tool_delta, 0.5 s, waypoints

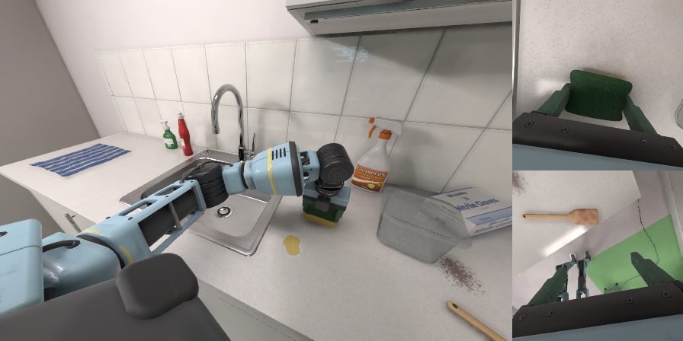R 470 170 -104, 0 100 0, 74 0 -67, 110. L 202 384 393, 13 96 24, 88 0 -47, 85. Camera 1317, 0 51 86, 100 0 0

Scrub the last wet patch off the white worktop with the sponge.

R501500500 L526521508500500500499
